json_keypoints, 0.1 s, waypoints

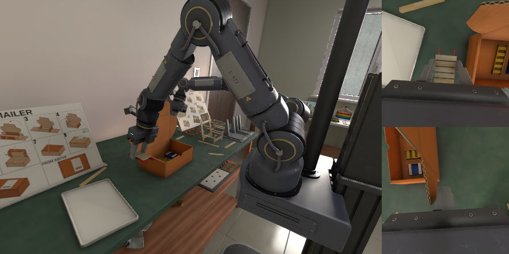R 632 -86 156, 0 43 -90, 100 0 0, 0. L 527 259 126, 28 0 -96, 0 -100 0, 42. Base. Camera 31 728 461, 48 -82 -30, -85 -53 9
{"right": {"points": [631.8, -137.5, 264.7, 621.6, -86.4, 156.1, 641.6, -86.4, 156.1]}, "left": {"points": [493.4, 258.6, 241.5, 526.8, 228.0, 126.1, 527.1, 290.0, 126.4]}, "base": [0.0, 0.0, 0.000]}

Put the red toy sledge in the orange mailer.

{"right": {"points": [631.2, -136.1, 265.2, 621.3, -85.4, 156.4, 641.6, -85.6, 156.4]}, "left": {"points": [502.1, 221.8, 241.4, 535.6, 192.5, 126.2, 535.4, 251.7, 126.3]}, "base": [-0.1, -0.1, -0.001]}
